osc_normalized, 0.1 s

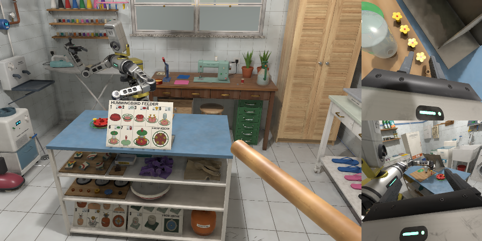R 367 -153 446, -22 97 -7, 97 23 6, 110. L 294 655 68, -10 69 -72, 99 16 1, 40. Base. Camera 952 2350 880, -50 -76 -42, -84 55 0

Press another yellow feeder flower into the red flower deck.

[0.000, 0.000, 0.000, 0.000, 0.000, 0.000, -1.00, 0.000, 0.000, 0.000, 0.000, 0.000, 0.000, 0.26, 0.000, 0.000, 0.000]
